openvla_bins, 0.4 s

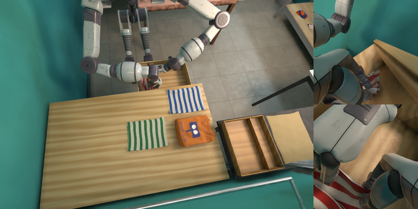R -50 -162 1252, -53 36 77, 83 5 55, 0, tips 21 45 155, 31 64 156, 5 63 155. L -56 -267 1287, -43 37 83, 89 1 46, 0, tips 21 -46 154, 30 -64 154, 6 -62 155. Base. Camera 1814, 3 -33 -94

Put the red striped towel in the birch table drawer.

131 128 128 128 126 127 0 128 128 128 128 128 128 128 128 128 130 127 129 128 127 129 0 128 128 128 128 128 128 128 128 128 128 128 128
